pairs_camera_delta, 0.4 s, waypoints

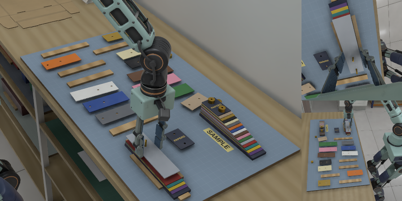R -4 119 1228, -6 80 60, -83 30 -48, 49. Base. Camera 894, 5 -80 -60

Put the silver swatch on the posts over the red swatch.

position x=-1 y=+8 z=+6 grip=-4 | base forward=+0 left=+0 turn_left=+0.0
